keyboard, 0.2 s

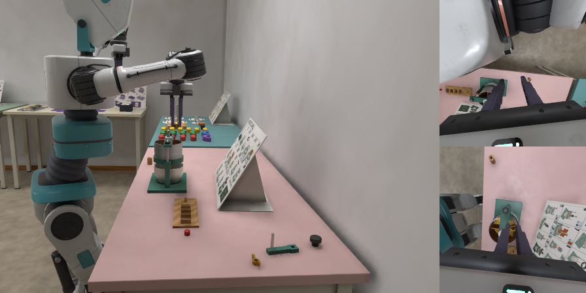R -171 228 1369, 0 100 -1, 100 0 10, 17. L -421 87 1435, 0 100 1, -35 -1 93, 46. Base. Camera 474, 1 23 97, 100 -4 0

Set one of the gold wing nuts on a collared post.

R> a21 f4 w23 x9
